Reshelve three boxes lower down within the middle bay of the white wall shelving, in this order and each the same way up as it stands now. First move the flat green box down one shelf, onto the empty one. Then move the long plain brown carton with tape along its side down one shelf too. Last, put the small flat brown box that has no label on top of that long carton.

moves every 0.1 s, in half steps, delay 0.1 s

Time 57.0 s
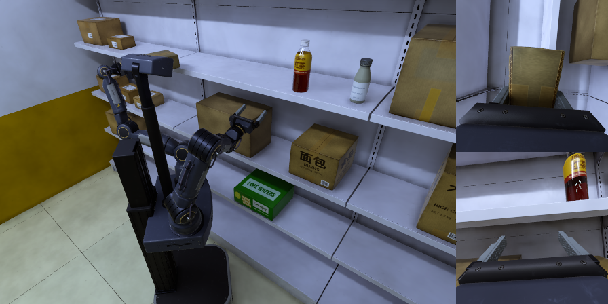C534 R531636548560462570576500435110e480617442 L393597622586500551500600501071e361669570

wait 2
L501498496
hold
R501504498 L501502496
R501514498e500514500 L501512498e501512498
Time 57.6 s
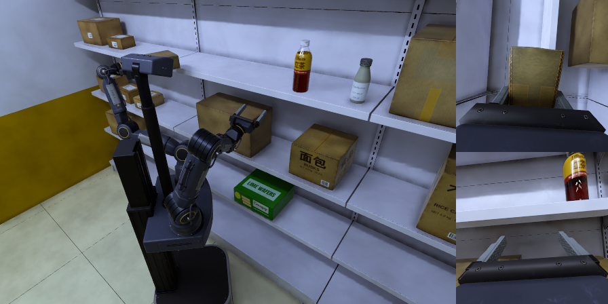C534 R531636548560462570576500435110e480617442 L393597621587500550500600501071e361669571

R501526498e500528500 L501522498e501524498
R503536497e498538499 L501532496e502534501
R503542497e502542501 L503540497e499544502
R501552498e505546503 L502550499501500498500e498554501
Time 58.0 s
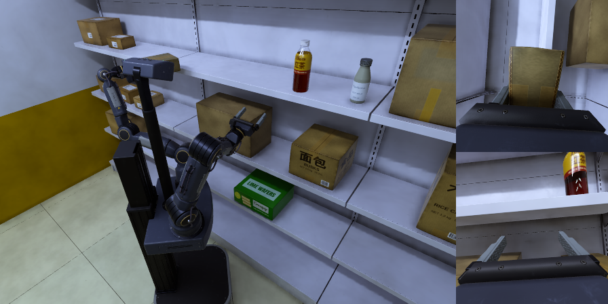C534 R531641548560462570576500435110e480622442 L393602621587500550500600500071e361674570

R501554498e507546504 L501552498e498554501
R501548498e503544503 L501546496e498548501
R501544496e500542500 L501540496e500542500
R501542496e500542500 L501538496e500540500
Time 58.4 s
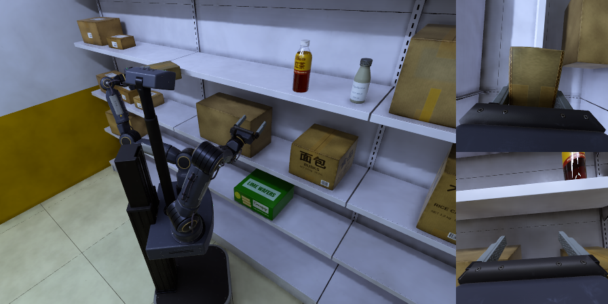C534 R531652548560462570576500435110e481632442 L393613621587500549500600500071e360685570

R501540496e498542499 L501536498e501540502
R502540499e500542500 L501538498e501542502
R502542499e502542501 L501540496e500544500
R501542498e500542500 L501540496e500544500
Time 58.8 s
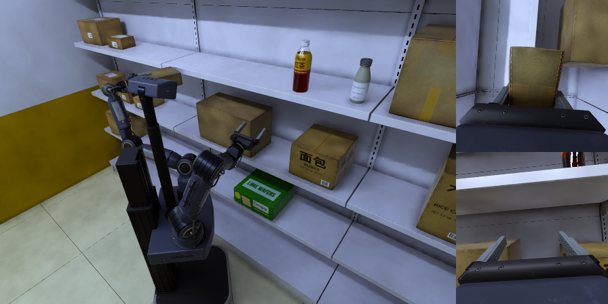C534 R531660548560462570576500435110e480641442 L393621621587500550500600500071e360694570

R501542496e500542500 L501540496e500542500
R501538498e498540499 L501536498e502538501
R501540498e500542500 L501538498e502540501
R501542498e500544500 L501540498e501542502
